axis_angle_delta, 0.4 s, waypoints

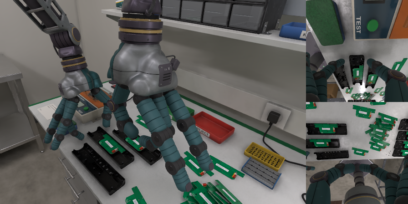R 425 -346 202, -11 2 -99, -70 -71 6, 13, tips 0 -21 208, 37 164 207, 0 20 210, -37 164 207. L 683 -147 38, -18 -21 -96, 69 -72 3, 84, tips 0 52 232, 37 -163 207, 0 -59 235, -37 -160 211. Camera 63 -379 524, 86 0 -50, 2 -100 3

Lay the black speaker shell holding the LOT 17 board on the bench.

right position: 0.0 0.0 0.0; gripper: 1.3; thumb: 0.0 0.0 0.0; middle: 0.0 0.0 0.0; ring: 0.0 0.0 0.0
left position: 1.0 1.1 6.3; rotation: -0.89 -0.19 -0.42 0.1; gripper: 7.8; thumb: 0.0 0.4 0.0; index: 0.0 -0.1 -0.1; middle: 0.0 0.5 -0.1; ring: 0.0 -0.6 -0.5
